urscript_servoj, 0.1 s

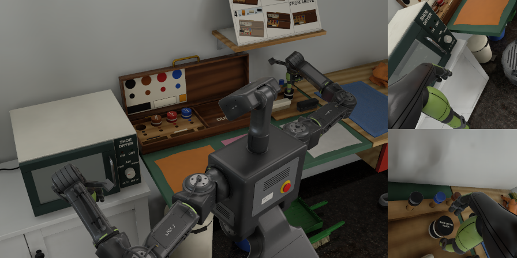R joints 93 89 -78 85 -124 81 -128, 420 -664 79, 3 -6 -100, 54 -84 6, 57, tips 15 11 124, 24 82 125, 6 83 125, -10 40 66, -21 39 60. L joints 89 115 -62 110 124 -93 -42, 235 472 123, -6 6 -100, -70 71 9, 96, tips 15 12 123, 21 -106 124, 4 -106 125, -13 -107 122, -28 -104 102. Torso joints 278. Base. Camera -673 814 1056, 64 -52 -57, -63 -78 0
servoj([1.6249, 1.5489, -1.3614, 1.4913, -2.1585, 1.4057, -2.2295]) # right
rq_move(105) # right
set_thumb([0.015, 0.011, 0.124]) # right
set_index([0.024, 0.082, 0.125]) # right
set_middle([0.006, 0.083, 0.125]) # right
set_ring([-0.010, 0.040, 0.066]) # right
set_little([-0.021, 0.039, 0.060]) # right
servoj([1.5592, 1.9992, -1.0838, 1.9164, 2.1568, -1.6187, -0.7343]) # left
rq_move(0) # left
set_thumb([0.015, 0.012, 0.123]) # left
set_index([0.021, -0.106, 0.124]) # left
set_middle([0.004, -0.106, 0.125]) # left
set_ring([-0.013, -0.107, 0.122]) # left
set_little([-0.028, -0.104, 0.102]) # left
set_torso([0.278])
set_base([0.000, 0.000, 0.0000])

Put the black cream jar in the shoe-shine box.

servoj([1.6066, 1.5389, -1.3702, 1.4454, -2.1161, 1.3844, -2.2580]) # right
set_base([0.000, 0.000, 0.0001])
